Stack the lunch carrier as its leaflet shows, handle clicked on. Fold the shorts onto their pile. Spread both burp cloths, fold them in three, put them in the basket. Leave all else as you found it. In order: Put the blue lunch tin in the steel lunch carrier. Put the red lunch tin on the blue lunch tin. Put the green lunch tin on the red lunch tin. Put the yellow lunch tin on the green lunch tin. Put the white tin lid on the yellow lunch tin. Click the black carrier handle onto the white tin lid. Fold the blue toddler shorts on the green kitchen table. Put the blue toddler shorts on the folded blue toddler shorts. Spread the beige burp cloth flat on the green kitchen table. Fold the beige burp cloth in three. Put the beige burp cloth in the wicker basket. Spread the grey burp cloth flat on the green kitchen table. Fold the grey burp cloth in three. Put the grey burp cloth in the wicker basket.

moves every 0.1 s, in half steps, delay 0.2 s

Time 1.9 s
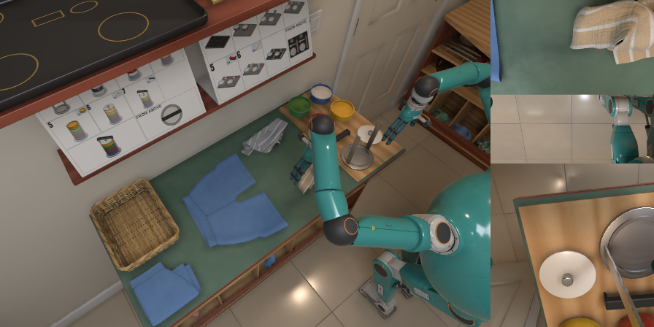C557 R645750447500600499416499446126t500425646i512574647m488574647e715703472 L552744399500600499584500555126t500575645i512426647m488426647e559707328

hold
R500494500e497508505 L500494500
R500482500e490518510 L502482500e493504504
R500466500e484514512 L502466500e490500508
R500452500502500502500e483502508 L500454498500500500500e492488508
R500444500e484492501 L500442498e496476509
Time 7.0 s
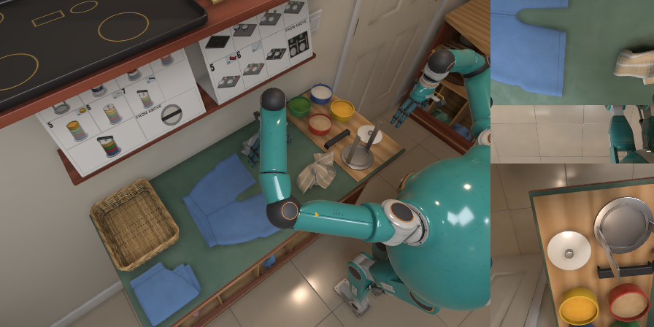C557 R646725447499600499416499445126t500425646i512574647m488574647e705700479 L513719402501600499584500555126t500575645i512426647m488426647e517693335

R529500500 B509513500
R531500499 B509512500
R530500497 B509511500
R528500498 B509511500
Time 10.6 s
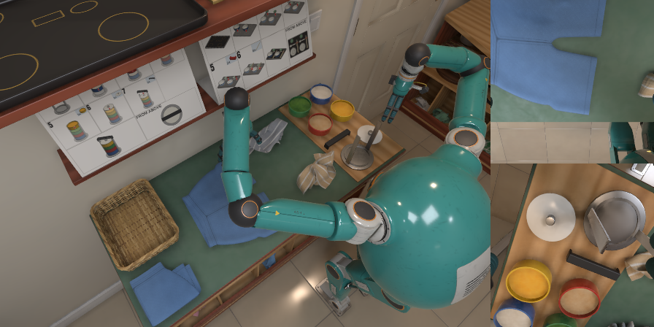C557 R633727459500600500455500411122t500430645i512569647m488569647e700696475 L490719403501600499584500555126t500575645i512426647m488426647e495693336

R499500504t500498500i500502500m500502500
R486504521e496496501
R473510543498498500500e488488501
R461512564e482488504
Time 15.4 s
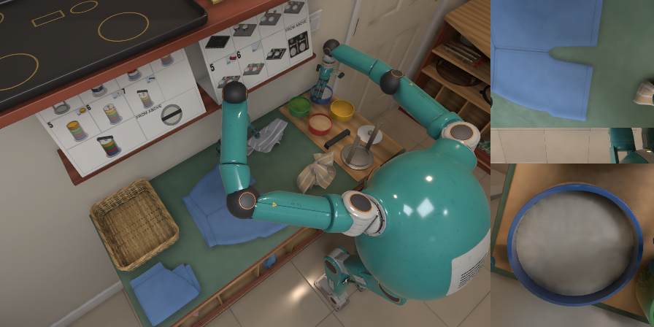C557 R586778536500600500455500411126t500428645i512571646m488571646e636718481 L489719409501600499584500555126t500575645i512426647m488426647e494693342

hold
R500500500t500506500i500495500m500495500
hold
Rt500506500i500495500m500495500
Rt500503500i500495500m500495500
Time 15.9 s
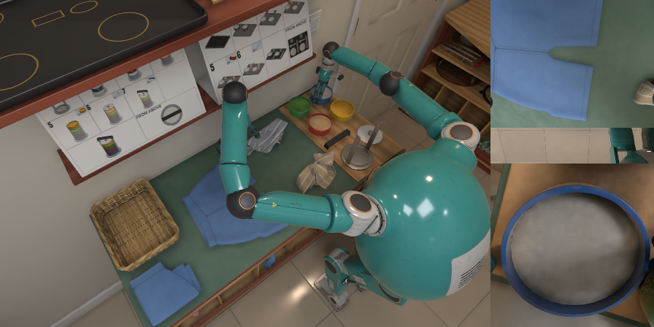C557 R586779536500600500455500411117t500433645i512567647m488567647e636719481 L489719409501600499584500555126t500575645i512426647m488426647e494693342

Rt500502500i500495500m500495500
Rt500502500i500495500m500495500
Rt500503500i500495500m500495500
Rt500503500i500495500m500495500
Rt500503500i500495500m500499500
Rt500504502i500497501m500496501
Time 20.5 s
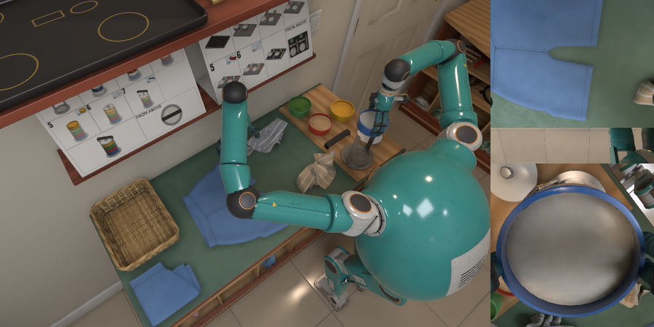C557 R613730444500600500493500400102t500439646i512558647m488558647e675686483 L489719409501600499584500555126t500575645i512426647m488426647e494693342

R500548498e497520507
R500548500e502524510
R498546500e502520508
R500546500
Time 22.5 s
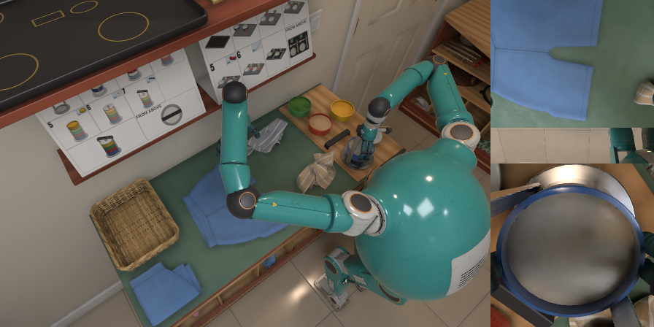C557 R613773444500600500494500400102t500439646i512558647m488558647e672707488 L489719409501600499584500555126t500575645i512426647m488426647e494692342

R500516500
R500514500
R500508500
hold
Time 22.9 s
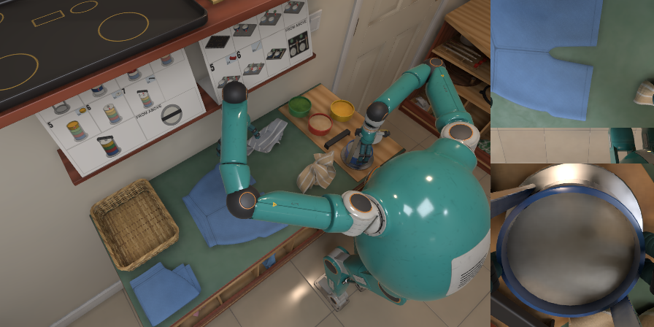C557 R613777444500600500494500400102t500439646i512558647m488558647e672710488 L489719409501600499584500555126t500575645i512426647m488426647e494692342

hold
R500502500t500513501i500489501m500489501
Rt500501500i500500501m500500501
Rt500499500i500502500m500502500
Rt500498500i500503500m500503500
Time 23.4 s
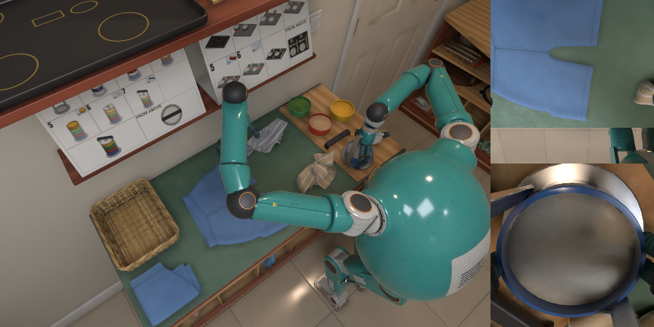C557 R613777443500600500494500400104t500438646i512558647m488559647e672710488 L489719409501600499584500555126t500575645i512426647m488426647e494692342

Rt500497500i500503500m500503500
Rt500493500i500508500m500507500
Rt500492500i500509500m500509500
Rt500494500i500507500
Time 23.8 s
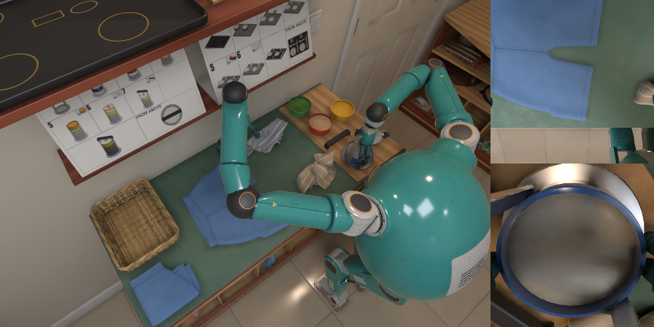C557 R613777443500600500494500400113t500433645i512563647m488563647e672710488 L489719409501600499584500555126t500575645i512426647m488426647e494692342

Rt500498500
Ri500501500m500501500
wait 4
R500472500
R500442500
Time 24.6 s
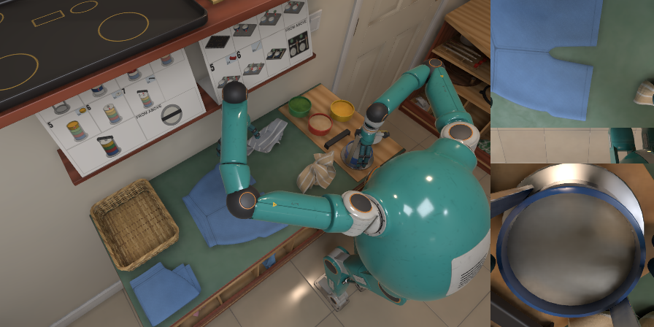C557 R613777443500600500494500400125t500428645i512570647m488570647e672710488 L489719409501600499584500555126t500575645i512426647m488426647e494692342

R500420500
R500410500
R500402500
R502402500e512440487 Le500500500
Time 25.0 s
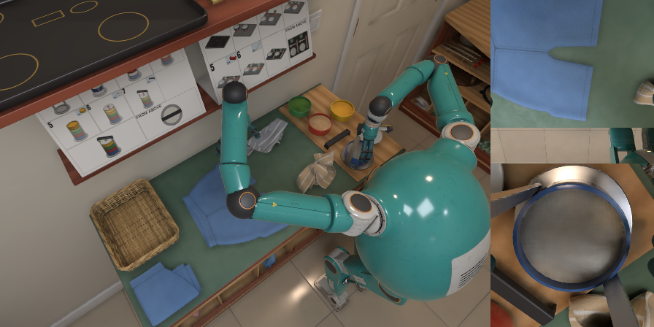C557 R613764443500600500494500400125t500428645i512570647m488570647e673701487 L489719409501600499584500555126t500575645i512426647m488426647e494692342

R502400500
R498402502
R485414518
R471436535
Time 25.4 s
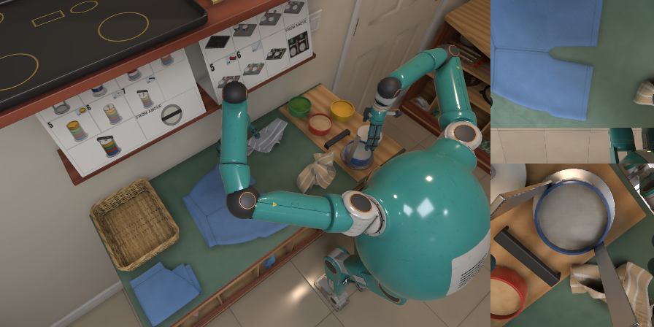C557 R613742444500600500493500400125t500428645i512570647m488570647e675689484 L489719409501600499584500555126t500575645i512426647m488426647e494692342

R453468555
R440496571e470510505
R435510578500500500500e464512504
R437512577500500500500
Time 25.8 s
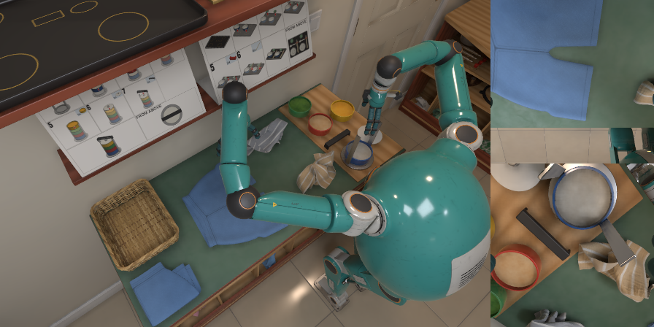C557 R605731453500600500493500400125t500428645i512570647m488570647e670688484 L489719409501600499584500555126t500575645i512426647m488426647e494692342

R442530570
R447554565
R450564560
R453572557
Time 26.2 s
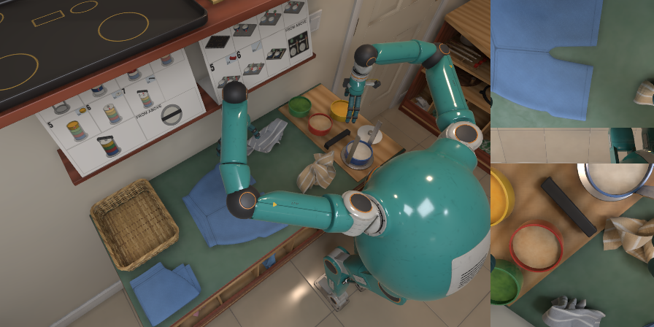C557 R592736469501600499493499400125t500428645i512570647m488570647e662693485 L489719408501600499584500555126t500575645i512426647m488426647e494692342

R457574555e468536503
R458574550500500502500e467534501
R465576538e476536501
R477576526e484538501
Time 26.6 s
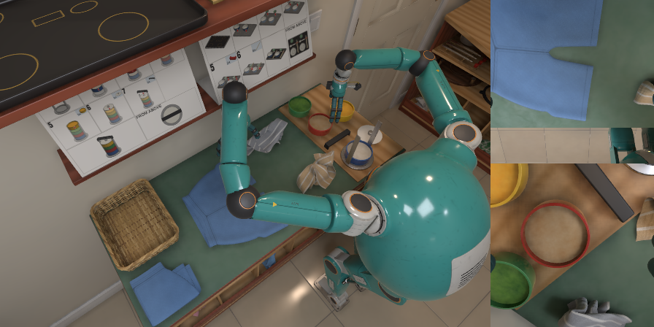C557 R582751482501600500493500400125t500428645i512570647m488570647e654702486 L489719409501600499584500555126t500575645i512426647m488426647e494692342

R488566513e492532502
R495548505
R498528500
hold
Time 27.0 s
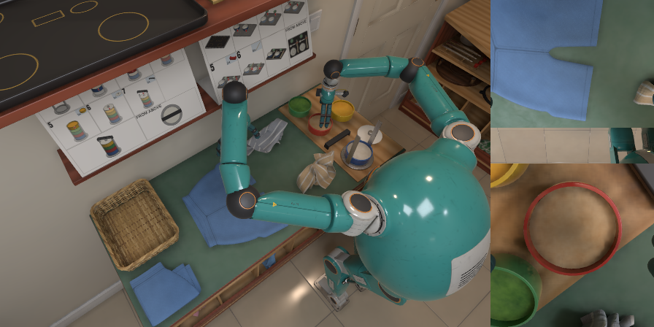C557 R578766487500600500494500400125t500428645i512570647m488570647e652709486 L489719409501600499584500555126t500575645i512426647m488426647e494692342

hold
hold
R502522500
R503546497
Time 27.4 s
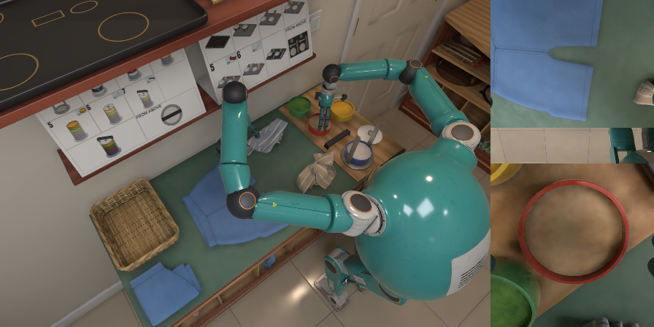C557 R577769487500600500494500400125t500428645i512570647m488570647e652709486 L489719409501600499584500555126t500575645i512426647m488426647e494692342

R503552497
R500544498
R500526498
R500508500
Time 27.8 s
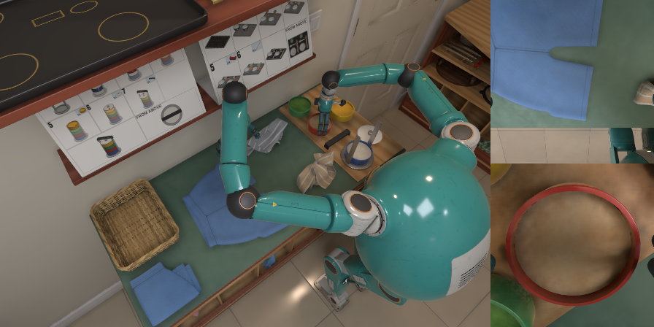C557 R578778486500600500494500400125t500428645i512570647m488570647e652715486 L489719409501600499584500555126t500575645i512426647m488426647e494692342

hold
hold
Rt500506500i500495500m500495500
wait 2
Rt500503500i500496500m500496500
Rt500502500i500496500m500496500
Rt500502500i500496500m500496500
Rt500503500i500496500m500496500
Rt500503500i500496500m500496500
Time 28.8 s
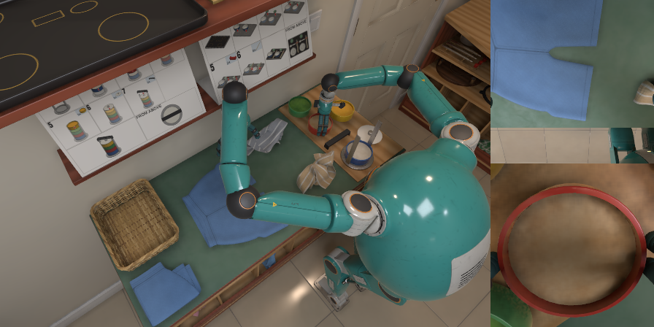C557 R578779486500600500494500400108t500436646i512561647m488561647e652715486 L489719409501600499584500555126t500575645i512426647m488426647e494692342

Rt500503500i500496500m500496500
Rt500499500i500501500m500501500
Rt500509502i500493501m500494501
Rt500520503i500486502m500486502
Rt500528501i500479501m500479501
Rt500526501
Rt500527500i500478501m500478501
hold
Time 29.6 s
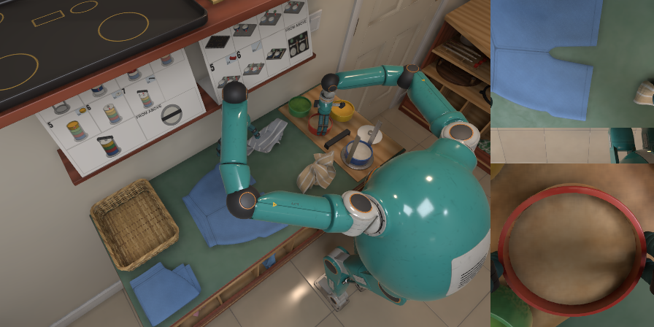C557 R578779486500600500494500400102t500440646i512559647m488559647e652715486 L489719409501600499584500555126t500575645i512426647m488426647e494692342

hold
R502476500t500526500
R503446497
R508422492
R515410482e512450499
R523410472e522448499
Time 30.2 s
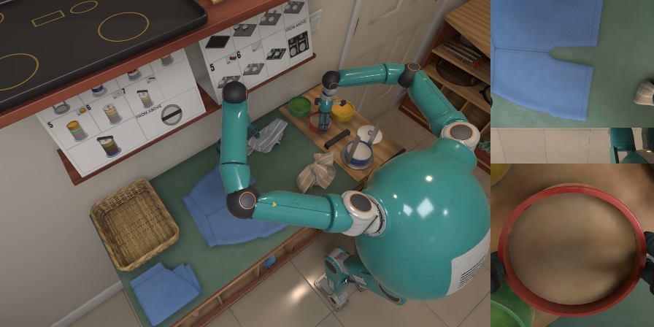C557 R578772486500600500494500400102t500440646i512559647m488559647e653711486 L489719409501600499584500555126t500575645i512426647m488426647e494692342

R531412464e526452498
R536418461e528458498
R538418459e526460496
R538420457e525458494
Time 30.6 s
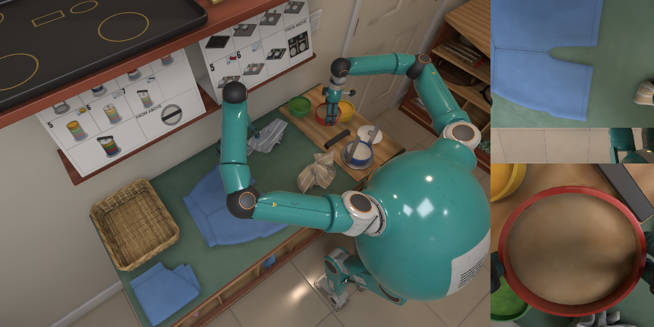C557 R584753479499600500494500400102t500440646i512559647m488559647e659700486 L489719409501600499584500555126t500575645i512426647m488426647e494692342

R539420454
R546436447
R550452438
R556472430
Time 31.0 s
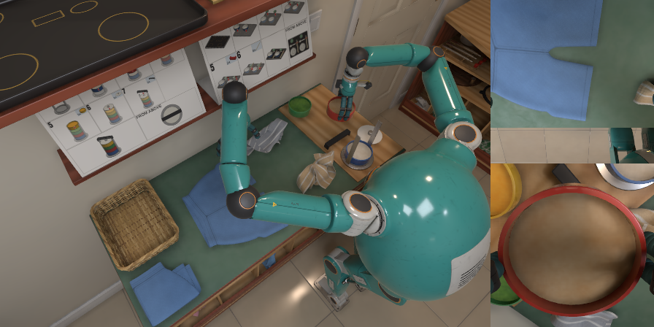C557 R592736469499600500493500400102t500440646i512559647m488559647e665692485 L489719409501600499584500555126t500575645i512426647m488426647e494692342

R558488428e533478493
R556498430
R549498436500500500500
R540500448
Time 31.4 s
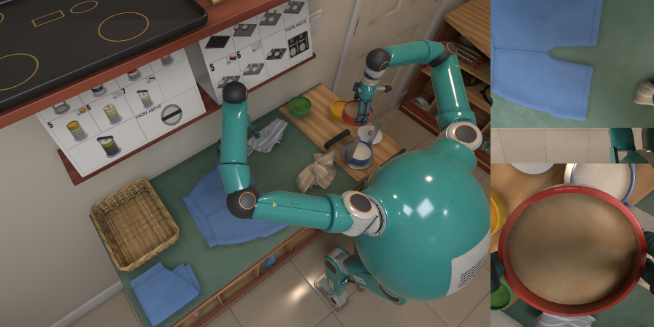C557 R605731454500600500493500400102t500440646i512559647m488559647e672687483 L489719409501600499584500555126t500575645i512426647m488426647e494692342

R529500463
R516498478
hold
R498500500500500498500
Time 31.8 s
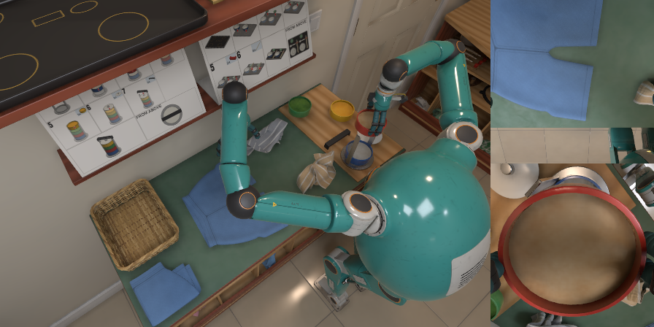C557 R613731444499600500493500400102t500440646i512559647m488559647e675685483 L489719409501600499584500555126t500575645i512426647m488426647e494692342

hold
R500502500
R500520500
R500542502
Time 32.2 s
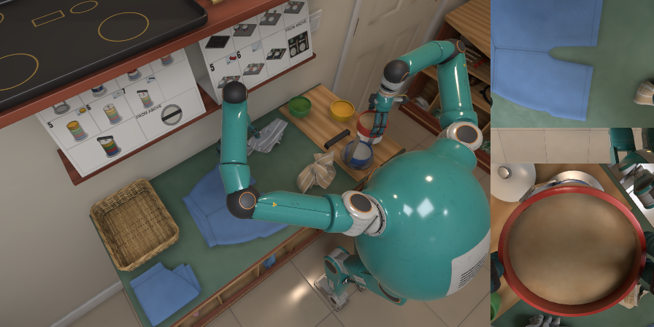C557 R613731444500600500493500400102t500440646i512559647m488559647e674686483 L489719409501600499584500555126t500575645i512426647m488426647e494692342

R500556502e504522507
R500558500e502524508
R500560500e498530509
R500562500e498530509
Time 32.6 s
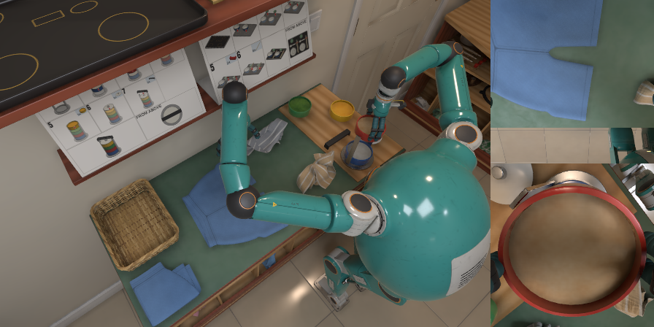C557 R613740444500600500493500400102t500440646i512559647m488559647e675690484 L489719409501600499584500555126t500575645i512426647m488426647e494692342

R498560500e498526509
R498558500
R500556500
R500552500
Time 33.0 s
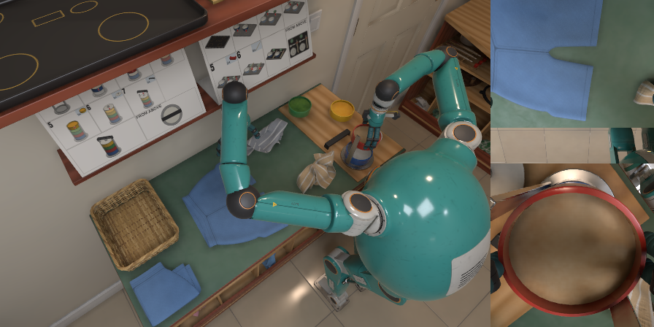C557 R613754444501600500493500400102t500440646i512559647m488559647e674697486 L489719409501600499584500555126t500575645i512426647m488426647e494693342

R500540500
R500528498
R500520500
R500514500
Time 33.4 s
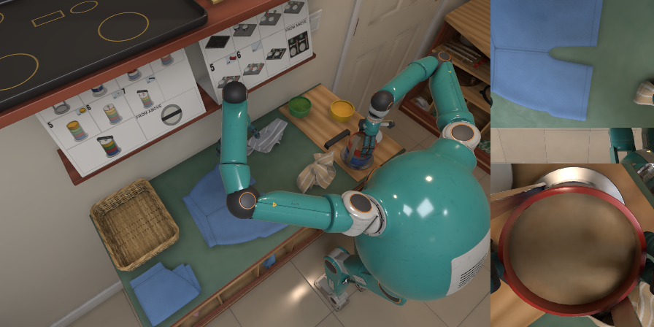C557 R613764444500600500493500400102t500440646i512559647m488559647e673703487 L489719409501600499584500555126t500575645i512426647m488426647e494692342

R500512500
R500512500
hold
hold
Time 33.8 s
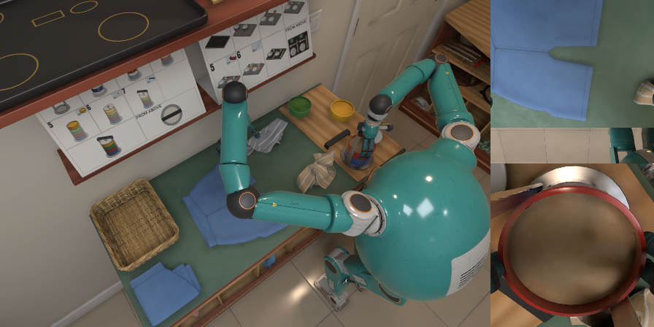C557 R613768444501600500493500400102t500440646i512559647m488559647e673705488 L489719409501600499584500555126t500575645i512426647m488426647e494692342

hold
R500504500t500513501i500489501m500489501
Rt500500501i500500501m500500501
Rt500499500i500502500m500502500
Rt500498500i500503500m500503500
Rt500497500i500503500m500503500
Rt500492500i500508500m500508500
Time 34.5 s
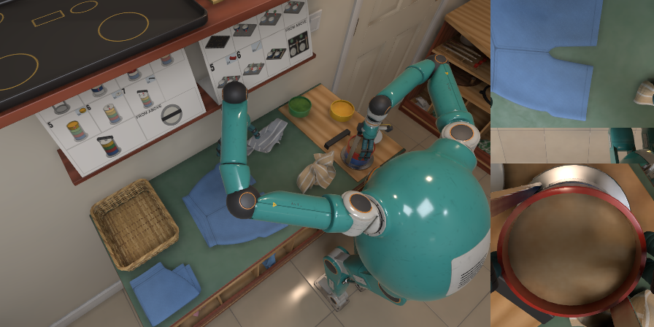C557 R613769444500600500493500400106t500437646i512561647m488561647e672705488 L489719409501600499584500555126t500575645i512426647m488426647e494692342

Rt500491500i500508500m500509500
Rt500494500
hold
Ri500501500
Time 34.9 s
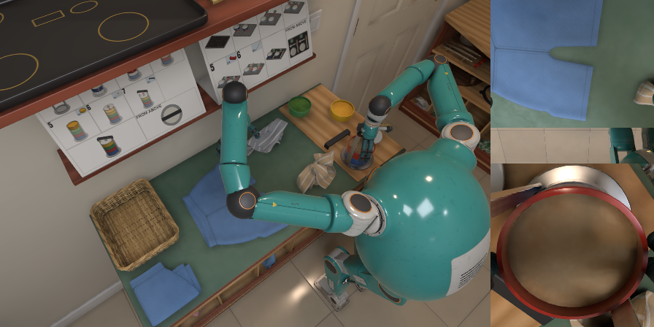C557 R613769444500600500493500400123t500429646i512569647m488569647e672705488 L489719409501600499584500555126t500575645i512426647m488426647e494692342

hold
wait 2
R500476500
R500448500
R500426500
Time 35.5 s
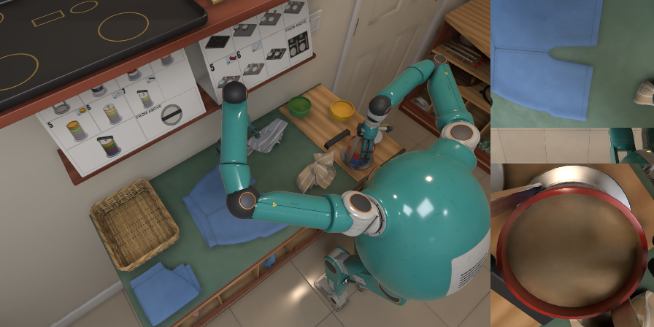C557 R613767444500600500493500400126t500428646i512571647m488571647e673704487 L489719409501600499584500555126t500575645i512426647m488426647e494692342

R502414500
R502408500e510444488 Le500500500
R500406500
R498406502
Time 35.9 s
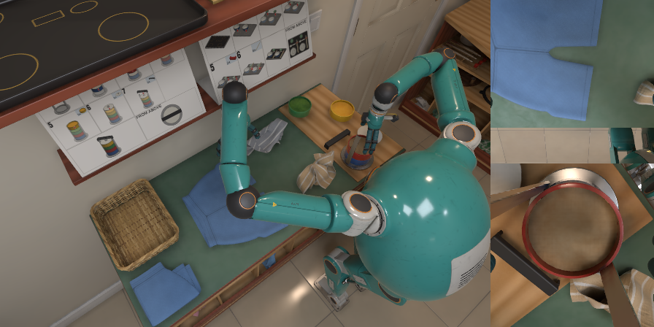C557 R613749444500600500493500400126t500428646i512571647m488571647e674694485 L489719409501600499584500555126t500575645i512426647m488426647e494692342

R492414512
R473448537
R452484562
R445506574e475514506
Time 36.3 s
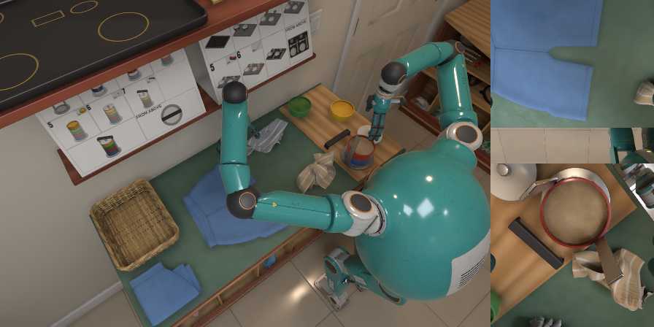C557 R610731447500600500493500400126t500428646i512571647m488571647e674687483 L489719408501600499584500555126t500575645i512426647m488426647e494692342

R445514576500502500500e475516506
R446528571501506504500e477522507
R449544565501510506500e481528508
R452556562504516509500e486530509
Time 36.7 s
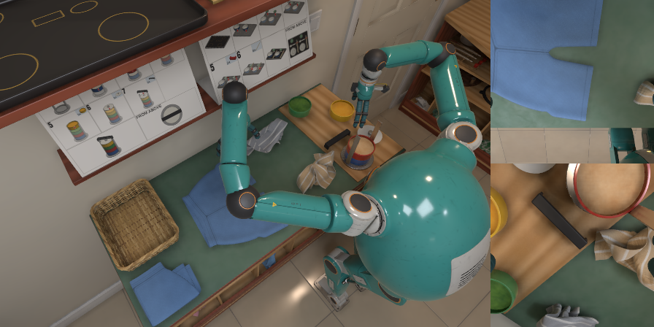C557 R598734463500600499491499400126t500428646i512571647m488571647e668691485 L489719409501600499584500555126t500575645i512426647m488426647e494692342

R455564557504518509500e490536508
R457564555503520512500e487536507
R456566553503520512500e489536506
R456566553505520511500
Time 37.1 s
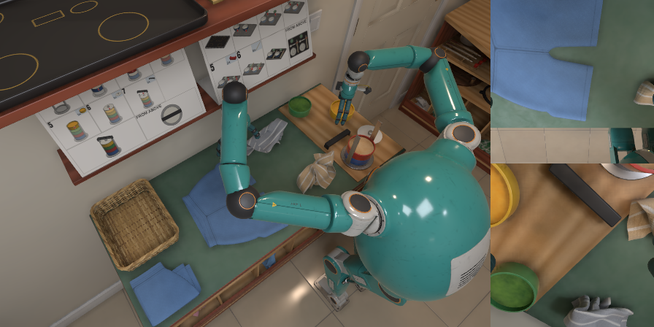C557 R588748476494600501479500402126t500428646i512571647m488571647e665698486 L489719409501600499584500555126t500575645i512426647m488426647e494693342

R457568555504520509500
R457560555502518510500
R456556553502518510500
R457542555502514508500
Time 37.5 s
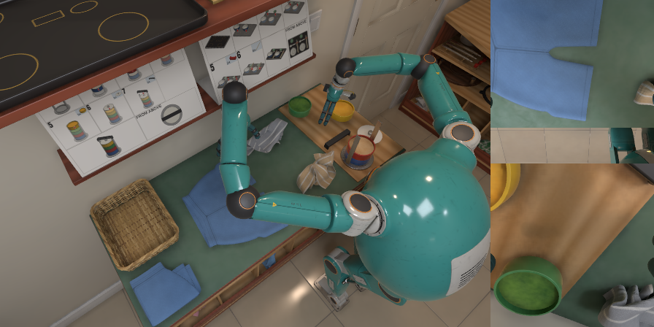C557 R578762488487599505465500406126t500428646i512571647m488571647e660707487 L489719409501600499584500555126t500575645i512426647m488426647e494693342

R457526555501508504500
R455516557502504502500
R455510557502504500500e448504487
R455508557500504500500e439502483
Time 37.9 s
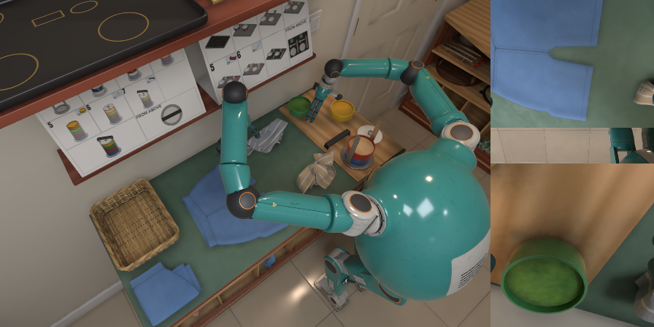C557 R569769501484599507458500409126t500428646i512571647m488571647e651712486 L489719409501600499584500555126t500575645i512426647m488426647e494693342

R456508553500504502500
R465508545
R473506537
R484502520500502500500
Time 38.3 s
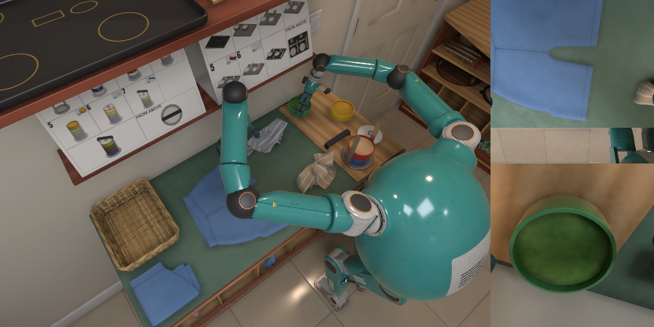C557 R560771512485599507456499410126t500428646i512571647m488571647e639713482 L489719409501600499584500555126t500575645i512426647m488426647e494692342

hold
R500498500
hold
hold
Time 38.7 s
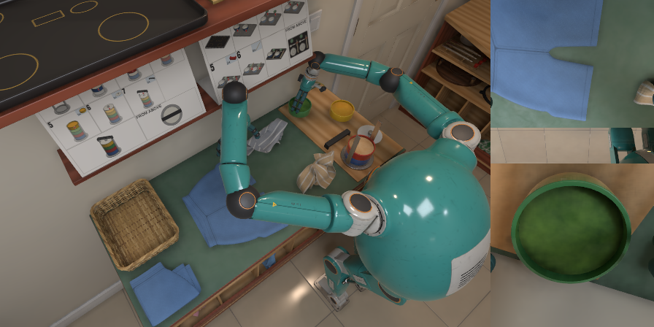C557 R558771515485599507455499411126t500428646i512571647m488571647e635713480 L489719409501600499584500555126t500575645i512426647m488426647e494692342

hold
R498520500
R498538500
R498542500
R500534500
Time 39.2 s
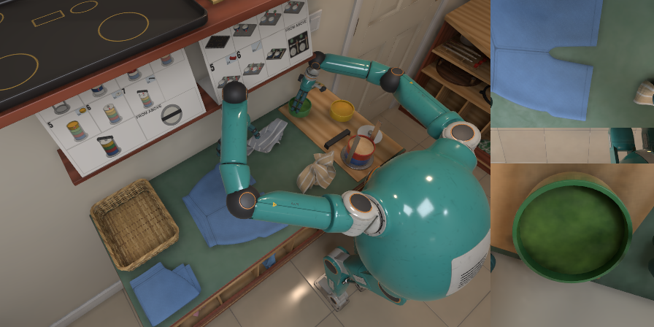C557 R558774515485599507455500411126t500428646i512571647m488571647e635716480 L489719409501600499584500555126t500575645i512426647m488426647e494692342

R500520500
R500508500
hold
hold
